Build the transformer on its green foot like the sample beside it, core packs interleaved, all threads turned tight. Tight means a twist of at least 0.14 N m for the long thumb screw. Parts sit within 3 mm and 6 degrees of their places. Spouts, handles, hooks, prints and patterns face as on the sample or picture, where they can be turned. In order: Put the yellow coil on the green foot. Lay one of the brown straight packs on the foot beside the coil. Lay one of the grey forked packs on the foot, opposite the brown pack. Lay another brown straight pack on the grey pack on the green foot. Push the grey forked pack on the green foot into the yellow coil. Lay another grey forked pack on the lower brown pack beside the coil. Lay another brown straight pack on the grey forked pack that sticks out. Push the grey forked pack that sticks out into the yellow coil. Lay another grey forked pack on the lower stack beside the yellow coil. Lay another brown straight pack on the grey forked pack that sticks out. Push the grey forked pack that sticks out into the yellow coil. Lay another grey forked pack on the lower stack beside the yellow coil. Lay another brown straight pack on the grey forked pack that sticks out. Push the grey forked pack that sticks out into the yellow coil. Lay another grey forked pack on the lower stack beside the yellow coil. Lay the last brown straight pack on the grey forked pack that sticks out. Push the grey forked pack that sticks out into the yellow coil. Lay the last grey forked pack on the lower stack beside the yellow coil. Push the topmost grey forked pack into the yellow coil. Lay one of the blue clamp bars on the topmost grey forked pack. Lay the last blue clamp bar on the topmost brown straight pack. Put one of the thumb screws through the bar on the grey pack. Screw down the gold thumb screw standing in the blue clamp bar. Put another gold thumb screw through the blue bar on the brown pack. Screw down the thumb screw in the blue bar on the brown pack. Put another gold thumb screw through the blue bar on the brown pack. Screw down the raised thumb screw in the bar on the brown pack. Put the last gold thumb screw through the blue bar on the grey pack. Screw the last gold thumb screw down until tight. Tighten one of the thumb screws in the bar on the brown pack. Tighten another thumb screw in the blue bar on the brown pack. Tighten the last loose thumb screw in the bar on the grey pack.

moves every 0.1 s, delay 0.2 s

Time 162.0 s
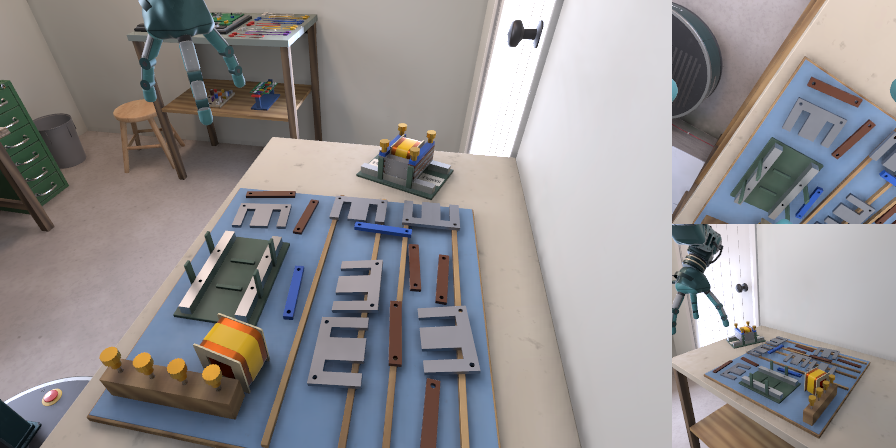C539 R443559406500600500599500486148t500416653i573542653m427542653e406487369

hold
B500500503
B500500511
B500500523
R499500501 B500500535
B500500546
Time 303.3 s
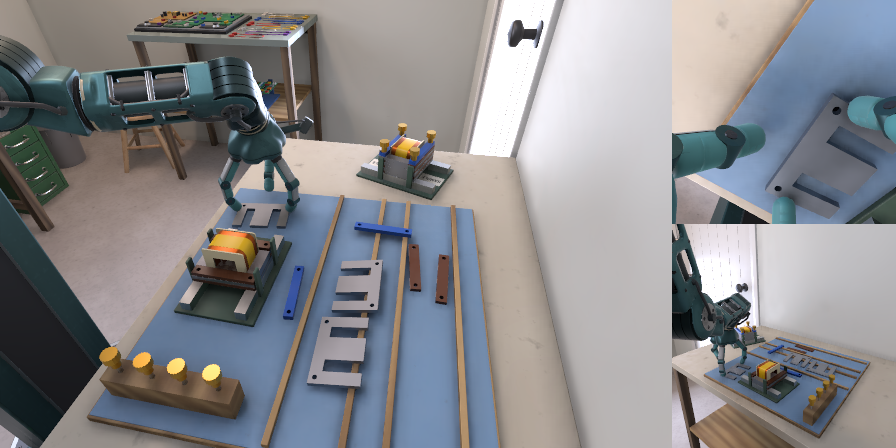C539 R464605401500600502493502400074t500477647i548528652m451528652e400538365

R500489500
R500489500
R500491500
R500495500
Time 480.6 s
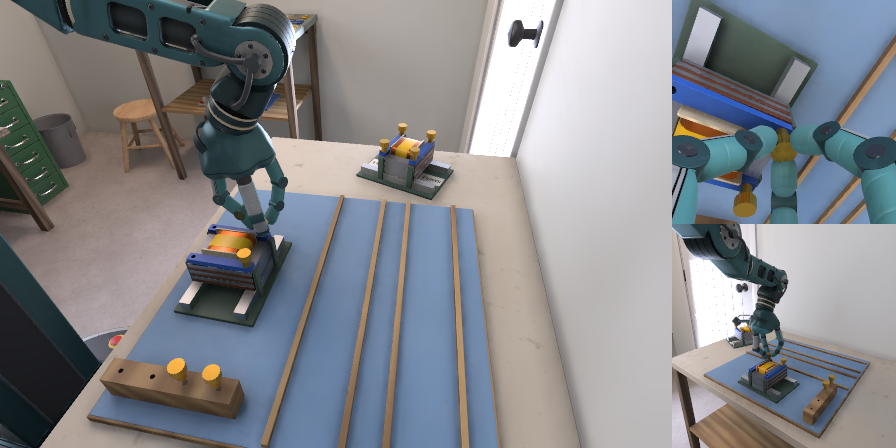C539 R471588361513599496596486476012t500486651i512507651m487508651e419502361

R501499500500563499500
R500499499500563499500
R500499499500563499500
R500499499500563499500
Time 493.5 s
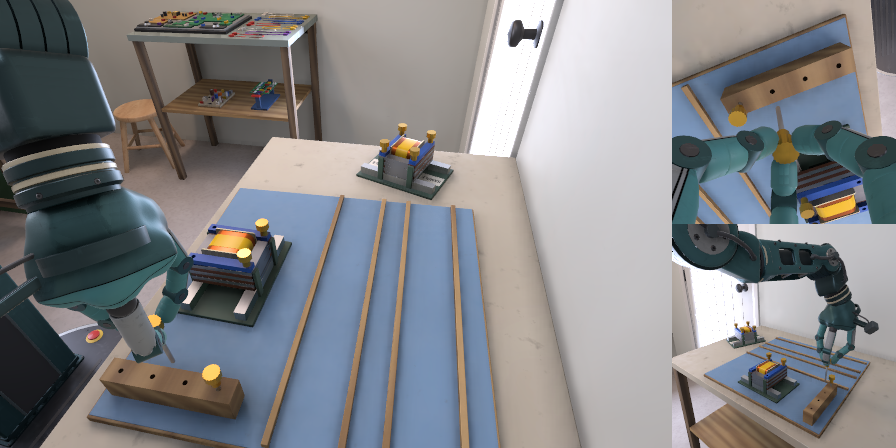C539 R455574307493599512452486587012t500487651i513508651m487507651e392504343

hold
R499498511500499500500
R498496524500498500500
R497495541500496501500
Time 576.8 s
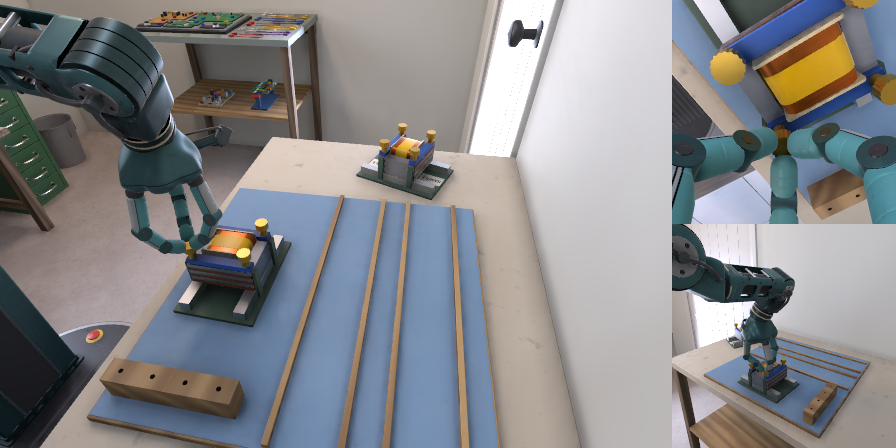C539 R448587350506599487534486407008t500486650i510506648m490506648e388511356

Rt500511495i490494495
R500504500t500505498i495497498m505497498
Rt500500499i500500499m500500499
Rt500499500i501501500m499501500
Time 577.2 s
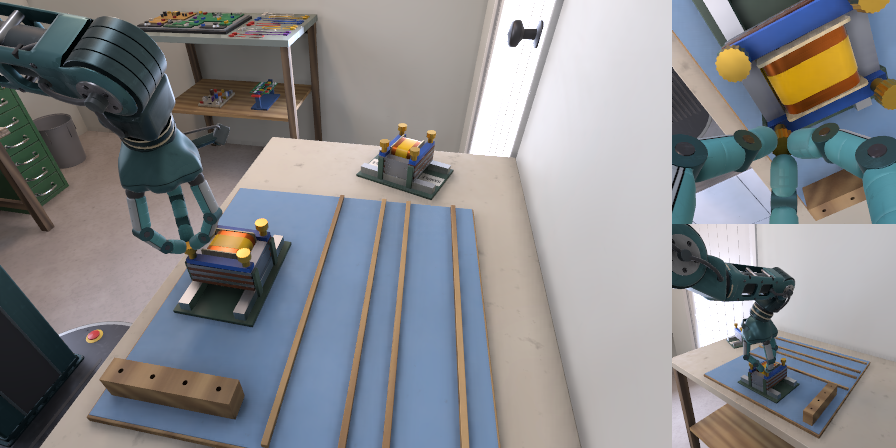C539 R448587350505599487536486408008t500486650i510506648m490506648e389510356

Rt500498499i502501500m498501500
Rt500498500i503501501m497502501
hold
Rt500499500i503502501
Ri503502501m497502501
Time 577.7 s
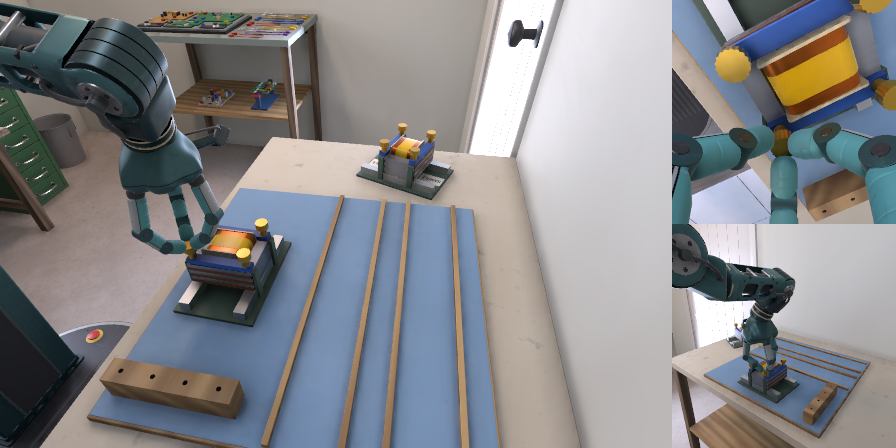C539 R448587350505599487537486408011t500483650i511506647m490506647e389510356

hold
Ri503502502m498501501
hold
hold
Ri499500500
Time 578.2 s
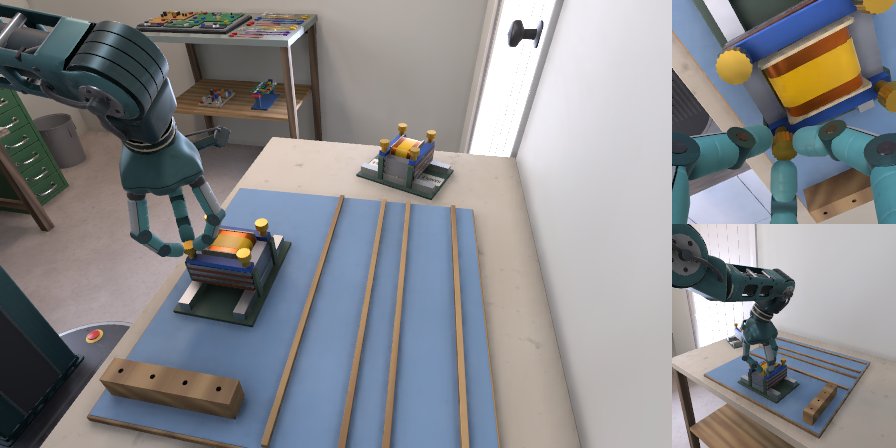C539 R447588350505599487536486408017t500482650i514508648m486508648e389510356

Ri498499499m501499499
hold
R501499499
hold
Ri498499499m501499500
hold
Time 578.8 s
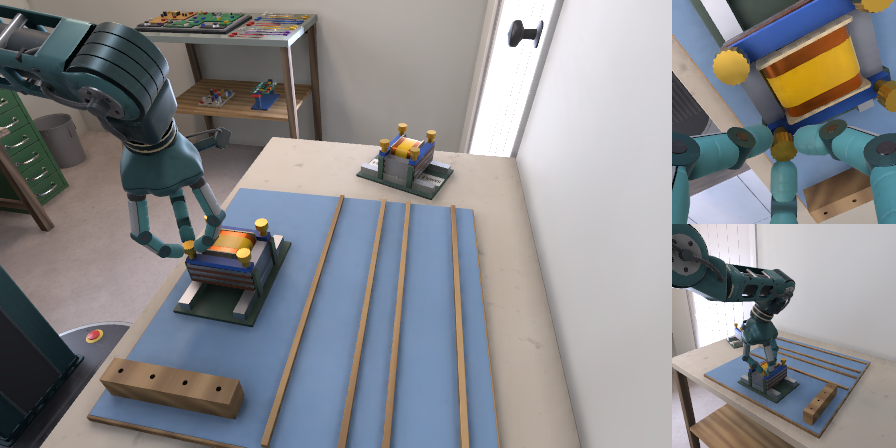C539 R448588349505599487536486408017t500482650i514508649m486508648e389510356

Ri499500500
R500499500
R500495500
R500491500
R500489500
R500490500t500497501i503502502m497502502
R500494500t500496502i505503503m495503503
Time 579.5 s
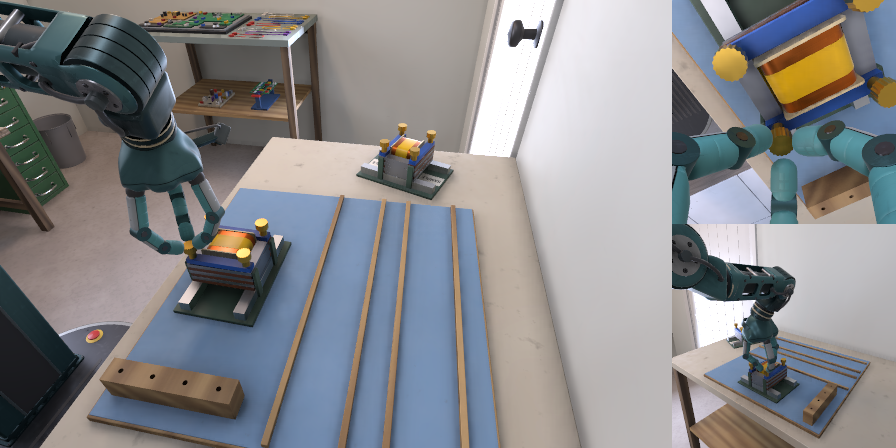C539 R448586349505599487536486408016t500482650i513508648m487508648e389511356

Rt500495502i506503503m494503503
Ri505503502m495503502
hold
R500498500t500499500m498501501
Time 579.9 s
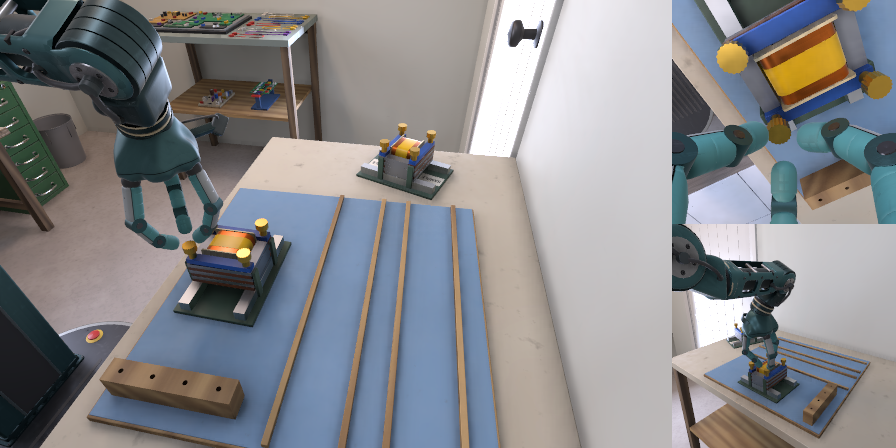C539 R448583349505599487536486408022t500479651i517510651m484509650e388511356

R499492501
R499490501
R499499501t500499500
R500508500
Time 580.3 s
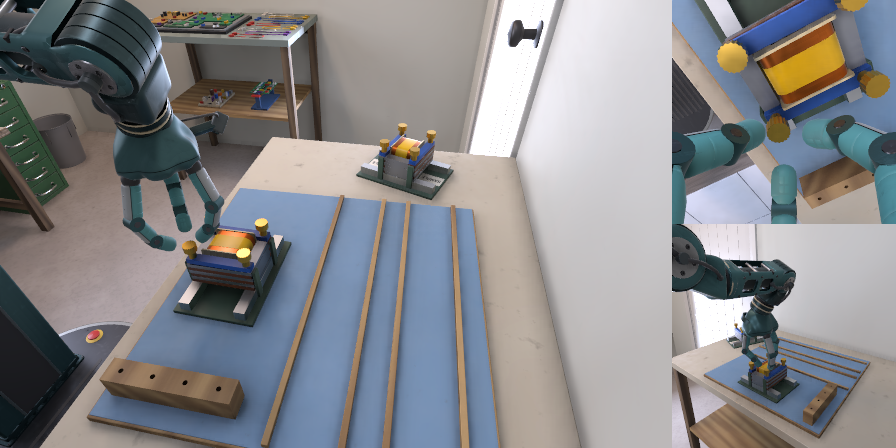C539 R448582349505599487536486408030t500476652i520512652m480512652e388512356

R500509500
hold
hold
hold
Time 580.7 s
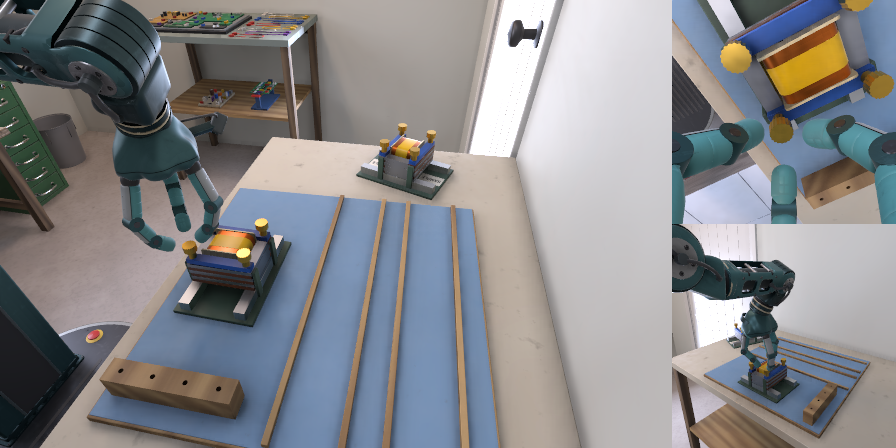C539 R448583350505599487536486408031t500476652i520512652m479512652e388512356

hold
R500501500
R500504500m501500500
R500507500t500506498i493496497m508495497
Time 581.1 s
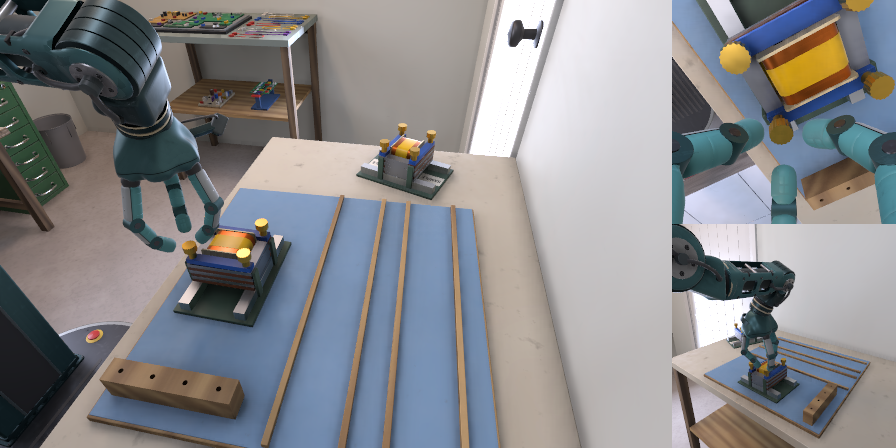C539 R448583350505599487536486408031t500476652i520512652m479512652e388512356

R500509500t500501500i499500500m501499500
R500508500t500502499i497498499m503498499
R500506500t500508497i490494496m510494495
R500504500t500503501i499499501m502499501
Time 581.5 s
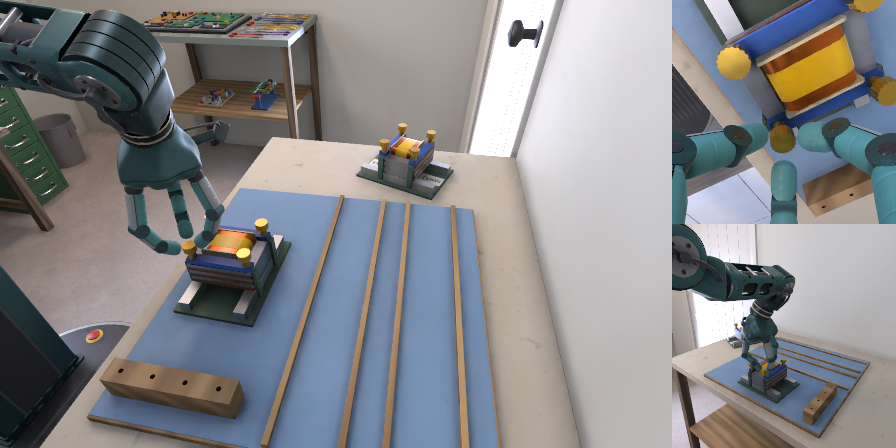C539 R448586350505599487536486408024t500478651i517510651m483510651e389511356

R500503500t500501502i500500502
Rt500499503i506503503m494503503
Rt500503501
Rt500507497i491495496m509495496
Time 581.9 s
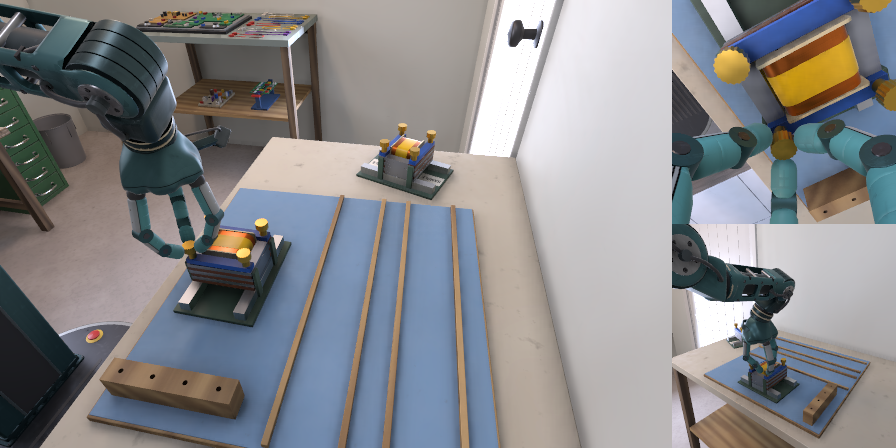C539 R447588350505599487536486408019t500481652i515509652m485509652e389510356

Rt500502500i498499500m502499500
R500500500i497498500m503498500
R500500500501503500500t500506497i495497497m505497497
R501500500500520500500t500515492i484491490m516490490
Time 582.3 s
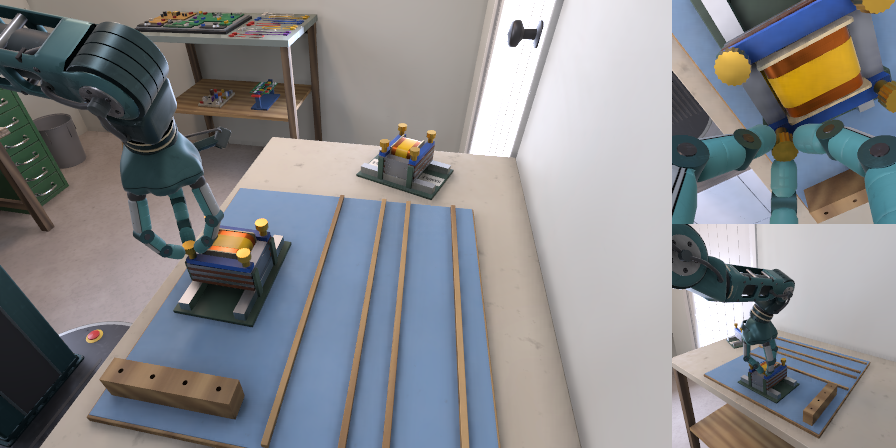C539 R448588350505599487536486408016t500484652i514508652m486508652e389510356

R501500500500539500500t500522487i476486482m525485482
R501499500500550500500i477486484m524486483
R501499499500552499500t500519489
R501499499500552499500
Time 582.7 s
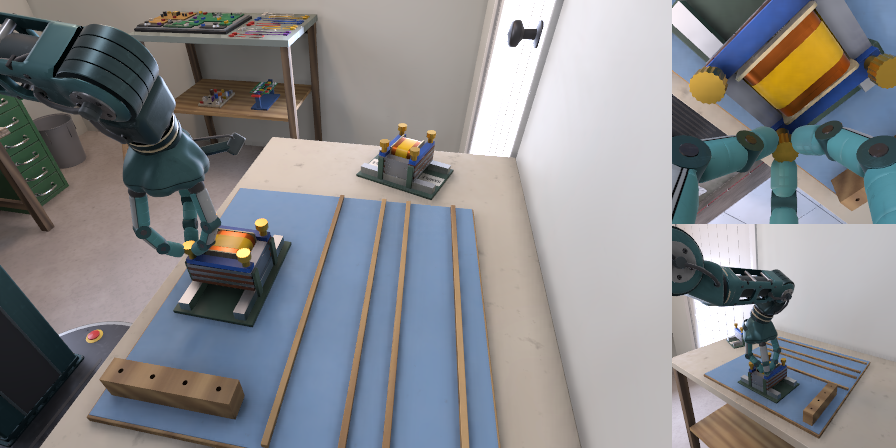C539 R448588350499599486501486401011t500487651i513507650m487507651e387513356

R500499499500552500500
R500499499500551500500
R500499499499550500500
R500499499499547500500
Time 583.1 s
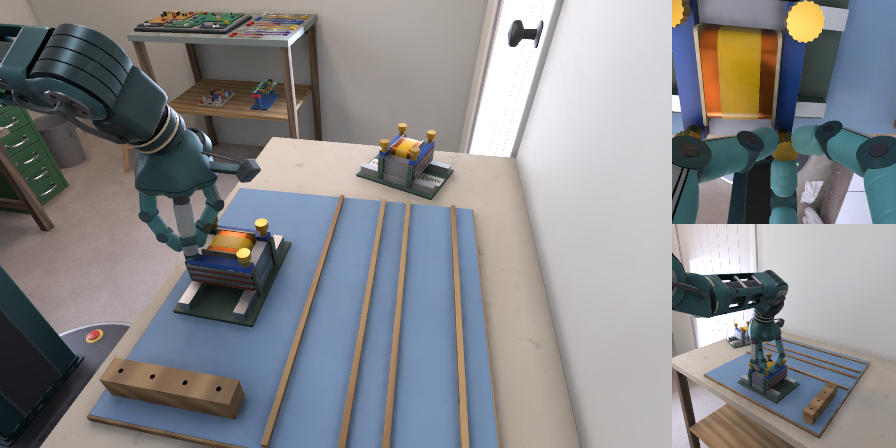C539 R448588350491599489441486421011t500487651i513507650m488507651e379518358

R499499499500541500500
R499499499500534500500
R499499500499526500500
R499499500499515500500
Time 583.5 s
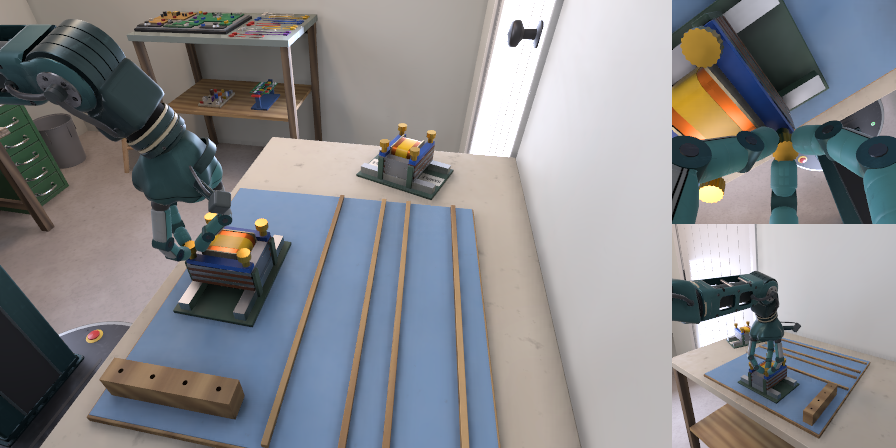C539 R448588350487599498403486479011t500487651i513507651m488507651e375521360

R499499500500506500500
hold
hold
Rt500514493i482490489m518490489
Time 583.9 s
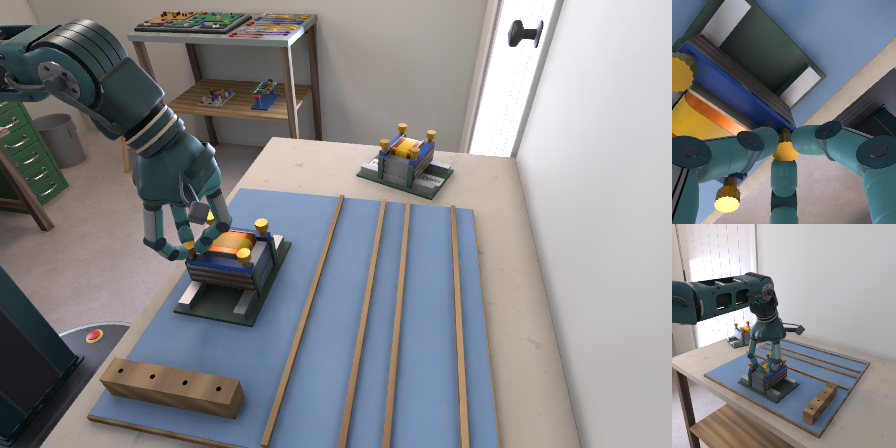C539 R448588349487599500401487498011t500487651i513507651m488507651e374522361

Rt500505498i494496497m506496497
Rt500499500i501500500m499500500
Rt500499500
Rt500498499i501501499m499501499
Rt500498499i502501499m499501499
Rt500494500i505503500m495503500
Rt500493501i506503501m494503501
hold
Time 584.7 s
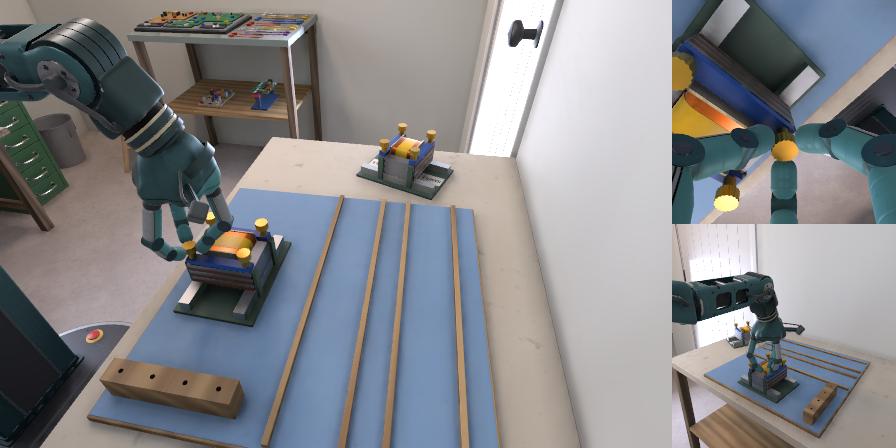C539 R448588349486599500401486498018t500483651i516509650m485509651e374521361

Rt500495501i502501501
Rt500495502
Rt500495502i501500501m499501501
hold
R500500500t500495502
hold
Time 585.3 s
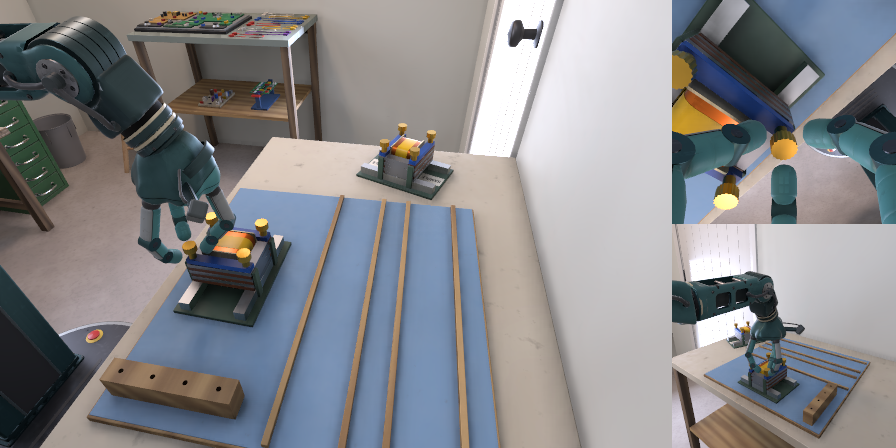C539 R448588350487599500401487498030t500477652i521512652m479512652e374521361

hold
hold
R501501500500494501500
R501501500499486501500
R500501500500471500500
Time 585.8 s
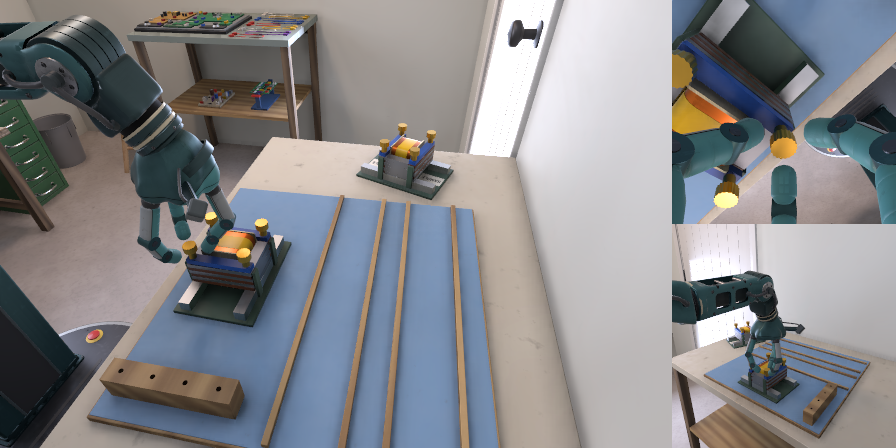C539 R448587349487599500401487498032t500475653i521512652m479512653e374522361

R500500501500458500500
R499500501500450500500
R500500501500449500500t500502500i498499500m503498500
R500501501501449501500t500505498i496498498m505497498
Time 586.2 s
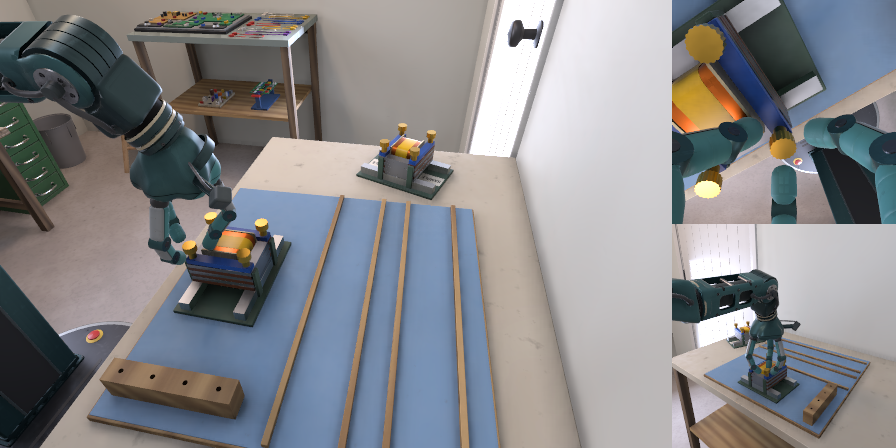C539 R448587349487599495408486462033t500474653i521512652m479512653e375521360

R500501501501449501500t500512495i487492494m513492494
R499500500500449500500t500518492i479488488m521488488
R499500499500449500500t500514494i483490491m516491491
R500501500500449500500t500512494i484491490m516491490
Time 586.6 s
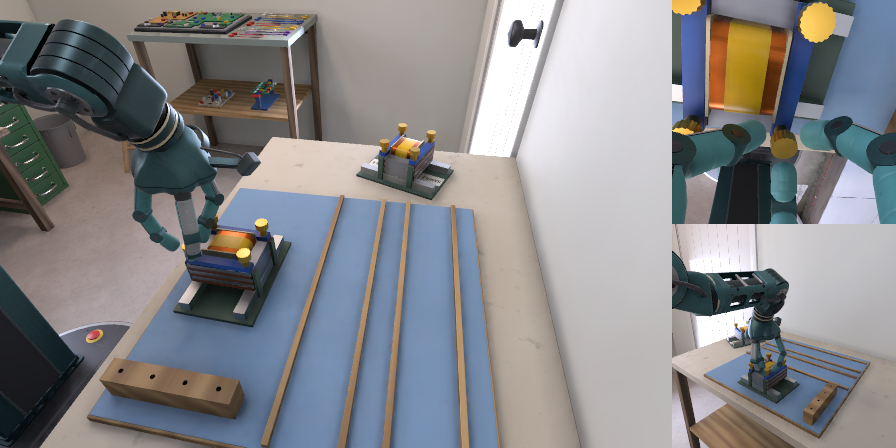C539 R448587350492599488449486415026t500477652i519511651m482510652e381517357

R500503500500452500500t500509496i489494494m510494494
R500504501501469501500i488493493m511494493
R500504501501487501500t500510495m512493493
Rt500511495i487492492m513492492
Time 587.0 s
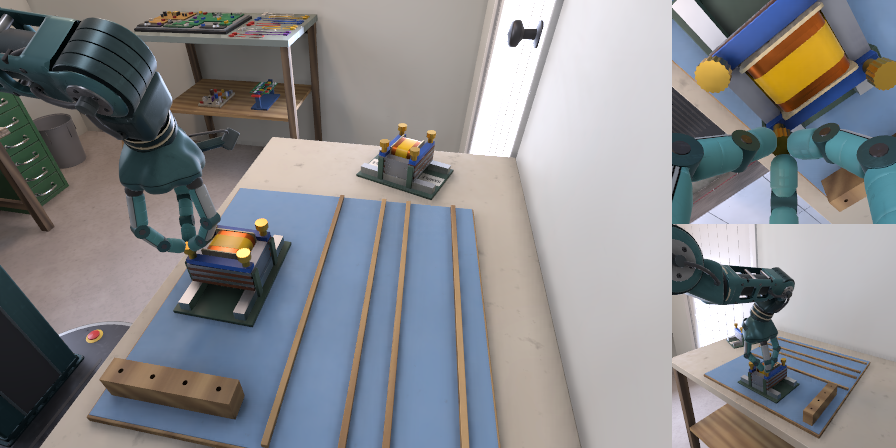C539 R448587349504599486525486404008t500485649i510506648m491505647e388512356

R500504501t500512494i486492491m514492491
hold
Rt500507497i491495495m509495495
Rt500497501i502501501m497501501
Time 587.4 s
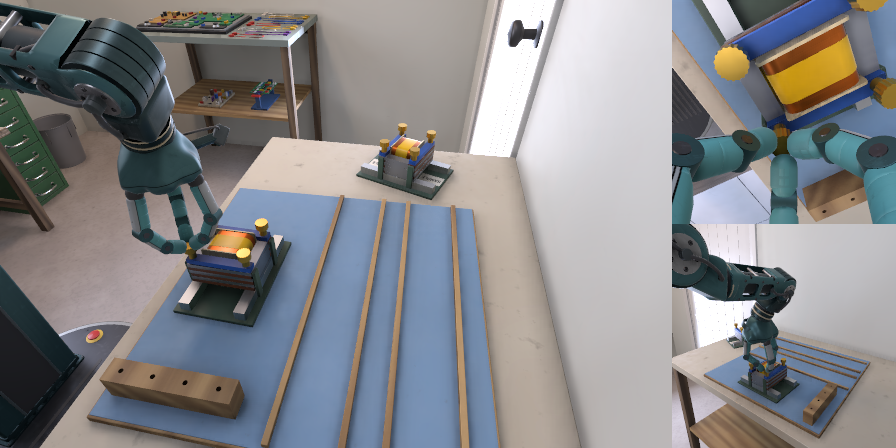C539 R448587349505599488536487408008t500486649i510506648m491505648e389510356

Rt500491503i510506504m489506504
Rt500490503i512507505m488507505
Rt500492503i513508506m486508506
R501501499499501500500t500497501i507504503m493504503
Ri501501500m499501500
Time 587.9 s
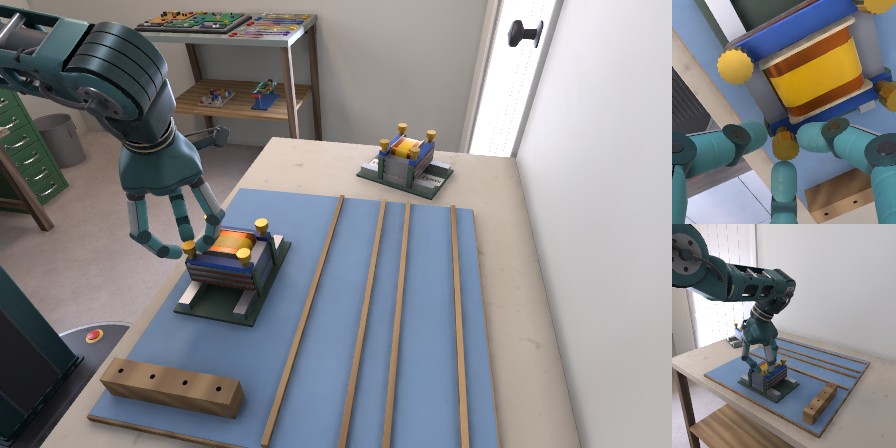C539 R447588350505599488537487408023t500478652i517510651m484509650e390510356

hold
hold
hold
R501495500i499500500
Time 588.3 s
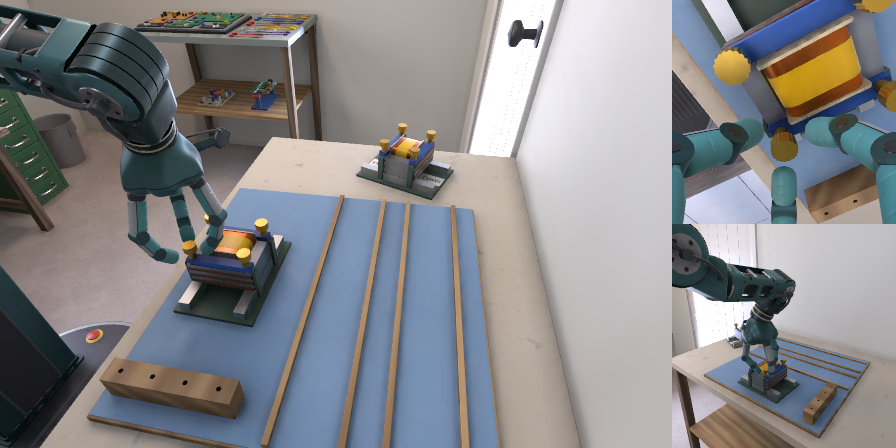C539 R447588350505599487536486408033t500475653i522513652m478513652e390510356

R500491500
R500488500
R499490500
R500493500
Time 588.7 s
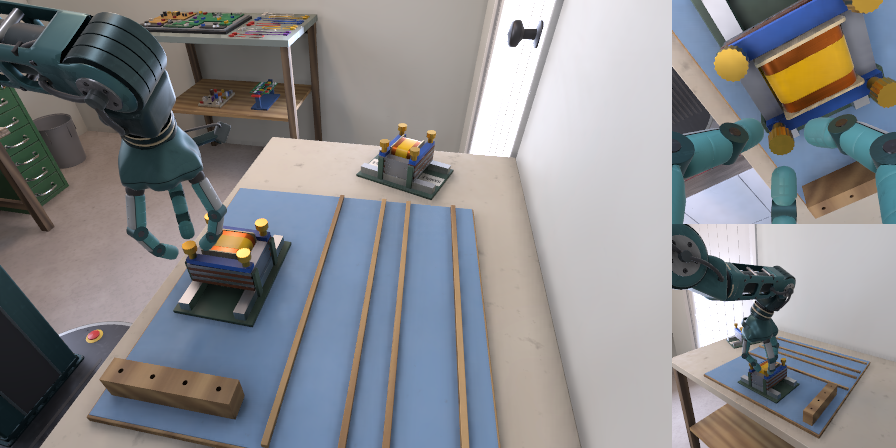C539 R448585350505599487536486408033t500475653i521512652m478513652e389511356

hold
hold
hold
R500494500
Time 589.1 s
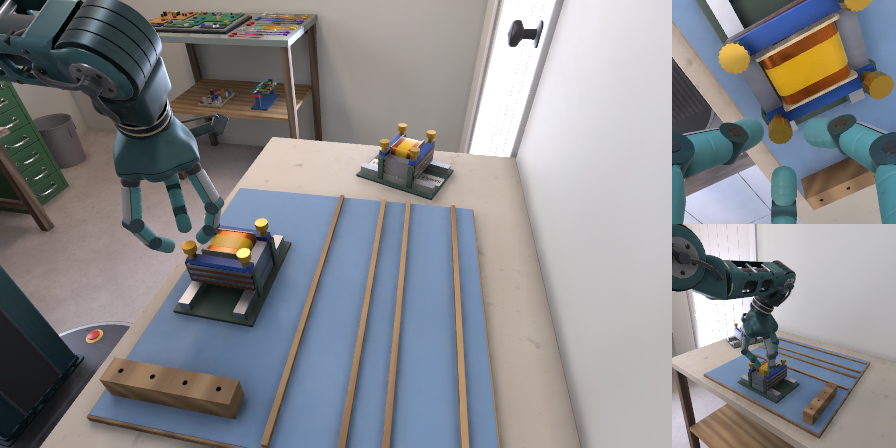C539 R448583349505599487536486408033t500475653i521512652m478513652e388511356

R500489500
R499497500500500499500
R499508500
R500510500
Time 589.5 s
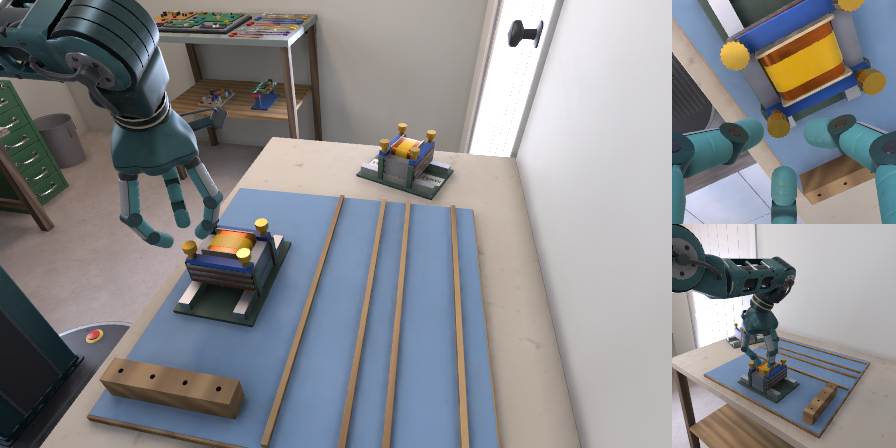C539 R448581349505599487536486408033t500475653i521512652m478513652e388512356

hold
hold
hold
R499503500t500503500i498499500m502499500
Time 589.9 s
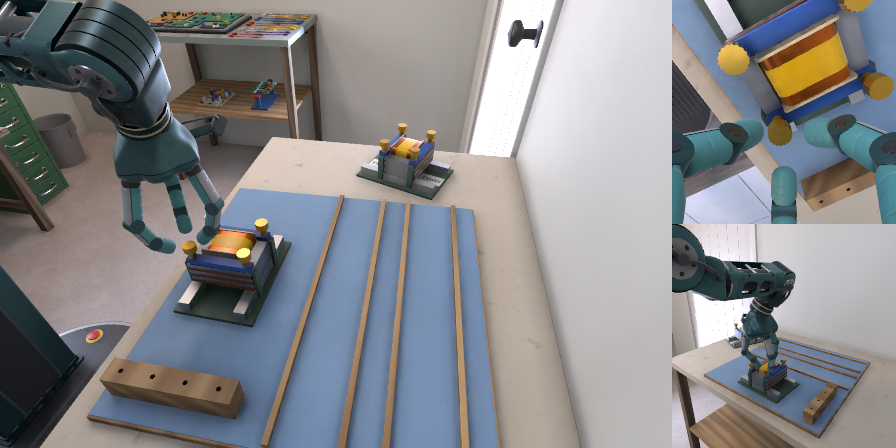C539 R448583349505599487536486408033t500475653i521512652m478513652e388512356

R500507501t500503499i497498499m503498499
R500509501t500510496i488493495m512493495
R501508500t500504500i497498500m503498500
R500507500i498499501m501499501
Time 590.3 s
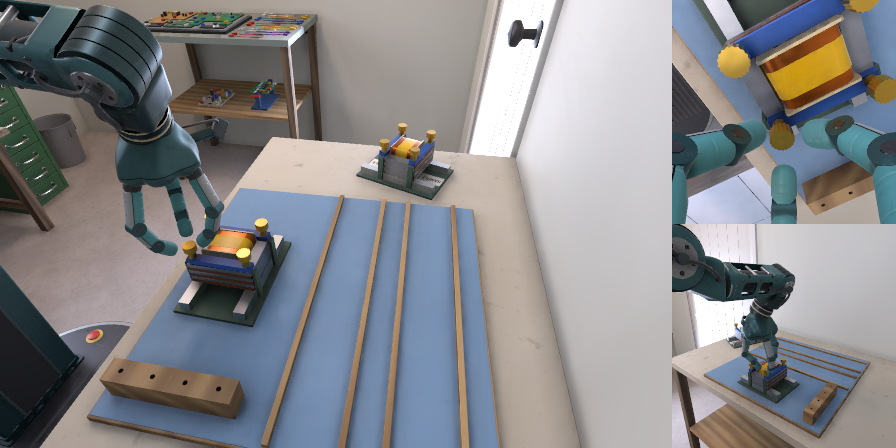C539 R448585350506599487536486408028t500478652i519511652m480511652e388511356

R500505500t500500502i501500503m499500503
Rt500503500i498499501m502499501
R500501500t500503500
Rt500506497i493496496m507496496
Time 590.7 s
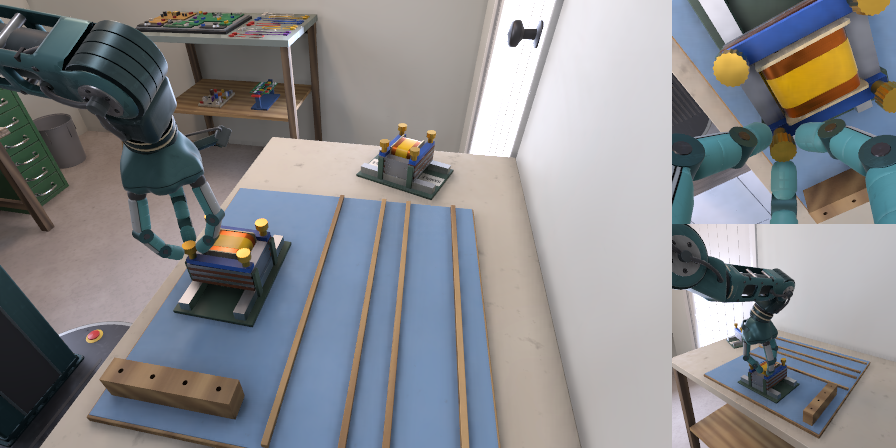C539 R448588350505599487536486408019t500482652i515509652m484509652e389511356

Rt500510495i487492492m513492492
Rt500509496i489493494m512493494
Rt500510496i487493493m513492493
Rt500510495i486492492m514492492
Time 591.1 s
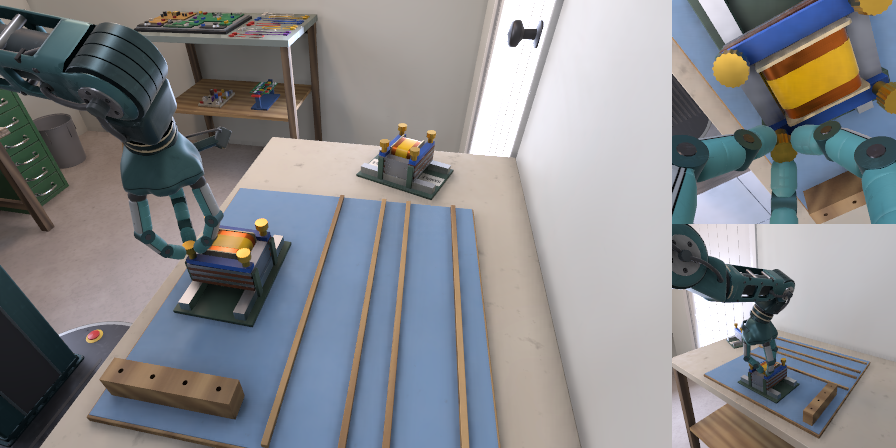C539 R448588350505599487536486408013t500485651i512507651m486508651e389511356

Ri487492492
R500500500500510500500t500515492i481489488m520489487
R501500500500530500500t500516491i479488486m521488486
R501500500500546500500m522487486
R500499500500551500500t500518490i478488485m523487484
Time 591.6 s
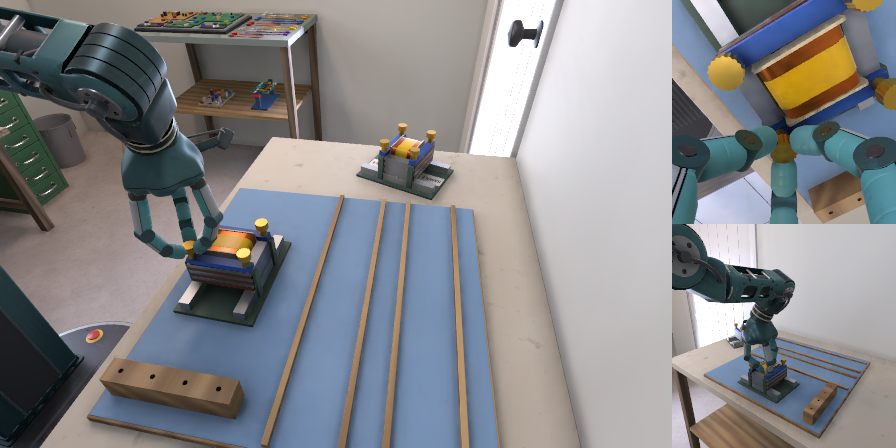C539 R448588350504599487527486405012t500486651i512507651m486508651e389511356

R500499500500551500500
R500500500500552500500t500520488i475486482m526485481
R500499500500552500500t500522486i473485479m529483478
R500499500500552499500t500523486i471484477m530483477
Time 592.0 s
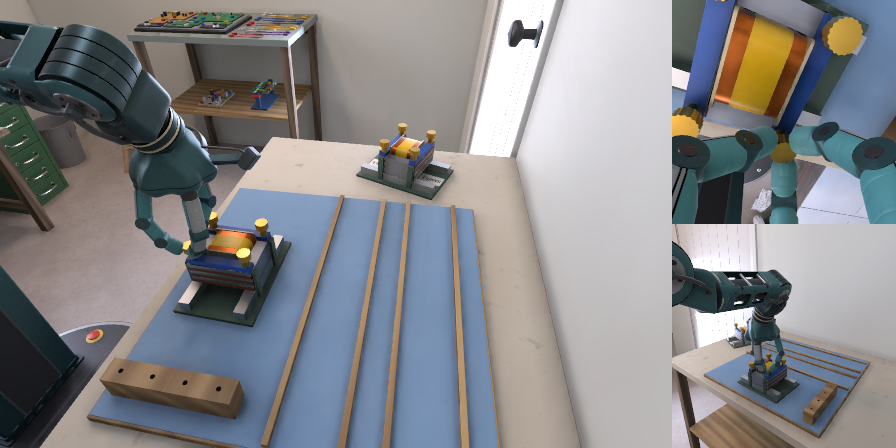C539 R448588349494599487458486410011t500486651i511507651m487508651e382516357

R500499500500549499500
R500499500500545500500t500523486
R500499501499538500500
R500499501499531500500
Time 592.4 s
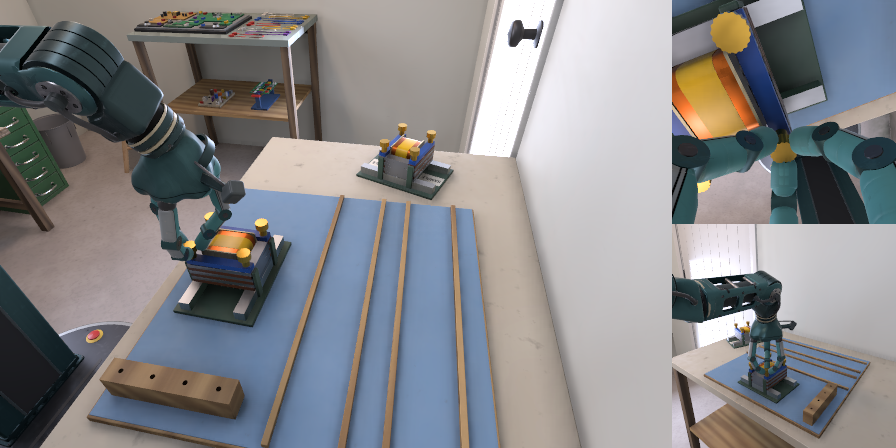C539 R448588349488599495409487460011t500486651i511507651m487507651e376520359

R500499501499521500500
R501499501500510500500
hold
hold
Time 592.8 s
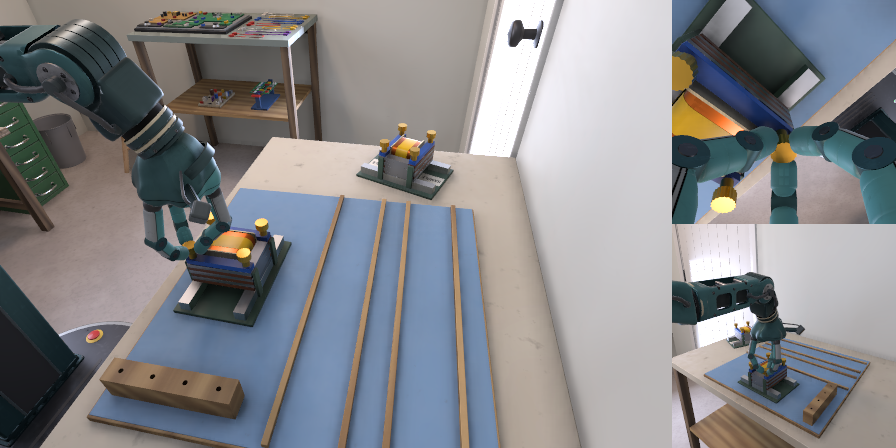C539 R448588349487599500401487495011t500486651i511507651m487507651e374521361

Rt500518490i477487484m523486484
Rt500506497i492495496m509495496
Rt500499500i501500500m499500500
Rt500499500
Rt500498499i501501499m499501499
Rt500498500i501500499m499501499
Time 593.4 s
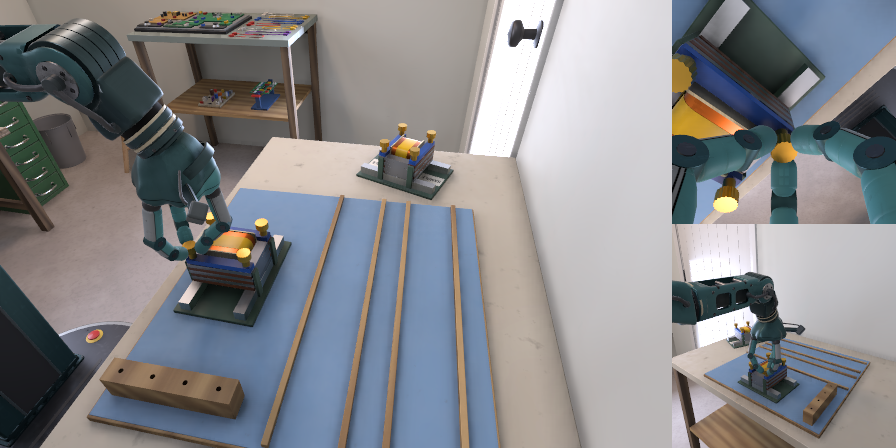C539 R448588349487599500401487498015t500485651i513508652m485508652e374521361

Rt500494500i505503499m495503499
R499500500t500494501i506504500m495503500
Rt500494501i506504501m496503501
Ri503502501
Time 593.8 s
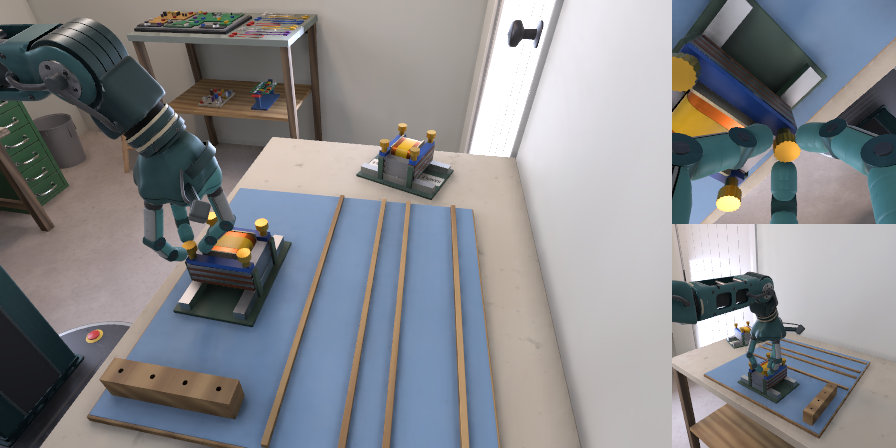C539 R448588350487599500401487498022t500481651i517510651m483510651e374521362

Rt500496502
Rt500496502
Rt500496502
R500501500t500495502
R500500500500500501500
hold
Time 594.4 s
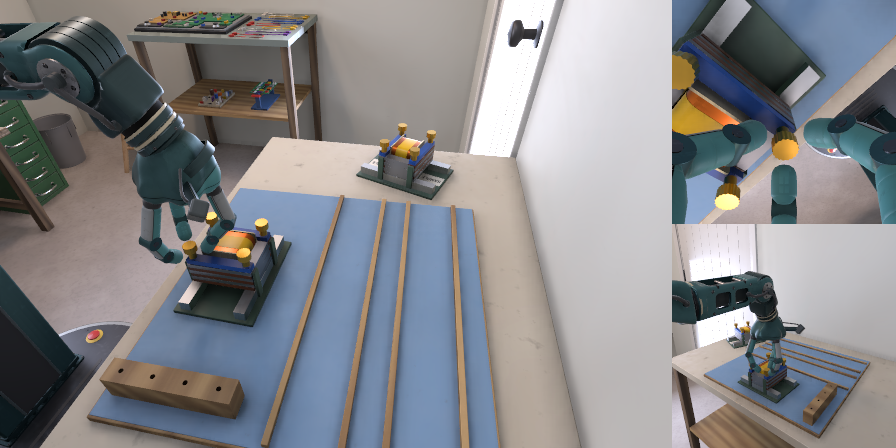C539 R448588350487599500401487498030t500478652i521512652m480512652e374521361

Rt500495501
Rt500496501
hold
R500501500500499500500
R500502500500494500500
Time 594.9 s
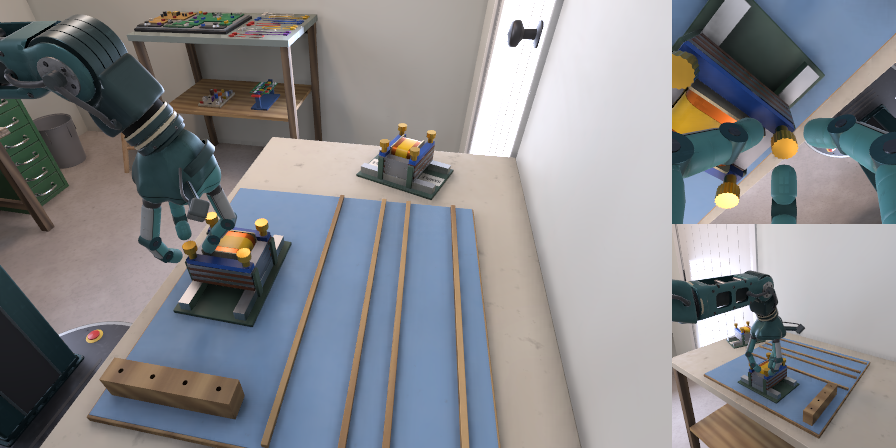C539 R448587349486599500401486498032t500475653i521512652m480512652e374521361

R499502500500486500500
R499501501500468501500
R498501501499451501500t500498501
R499501501500441501500
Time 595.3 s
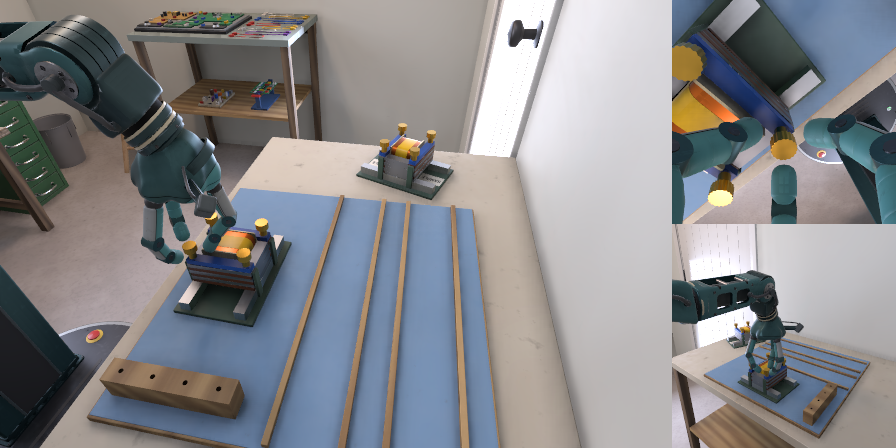C539 R448587349487599498402487484032t500474653i521512652m480512652e374521361

R499501501500438501500t500502500i499499500m501499500
R499501501501437501500t500504499i497498499m503498499
R499501501501437501500t500511496i488493495m512493495
R499500500501437500500t500518492i478487488m522488488
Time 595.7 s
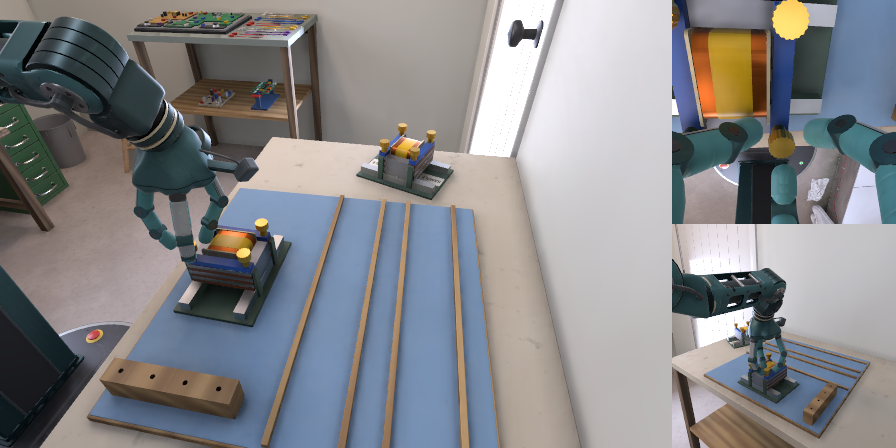C539 R448587349492599487446485417031t500475653i521512652m480512652e378519358

R500499500500437500500t500519490i477487486m522487486
R499500500500437500500t500495503i506504504m492504504
R499501501500437501500t500493503i511506506m488507506
R499502500500437501500t500492504i512507507m487508507
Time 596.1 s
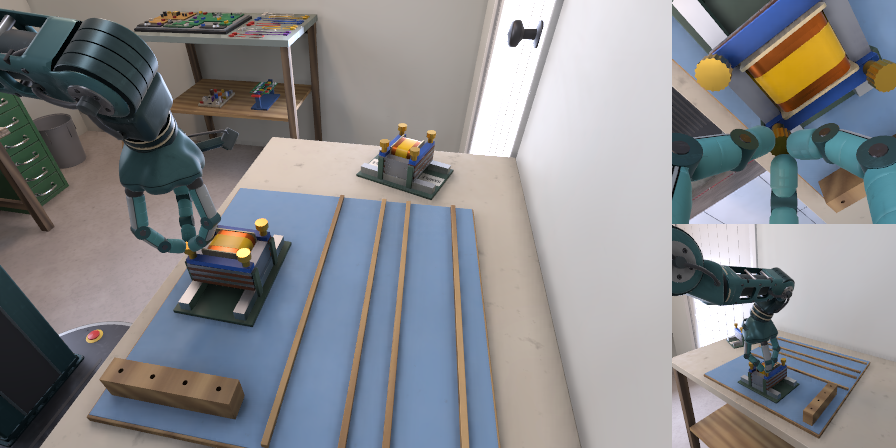C539 R448587349503599486520485403009t500484650i510506647m491505647e387512356

R500502500500437501500t500496502i511507506m493504504
R501500499500437501500t500500501i502501501m500500501
R500499499500437501500t500502500i498499499m502499499
R499499499500438500500t500502499
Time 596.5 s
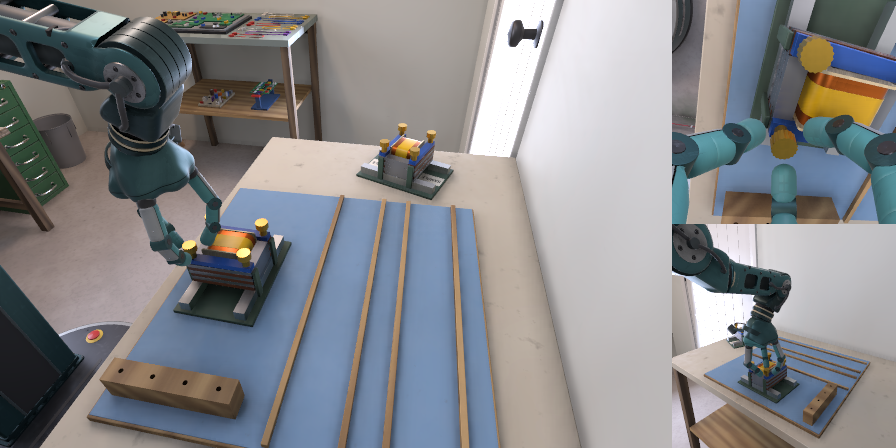C539 R447588349513599493588485454031t500477653i521512654m479512654e394506357

R500499500500438500500m501499499
R500500500499437500500i499499499
R501500500499437500500
R501501500500437500500
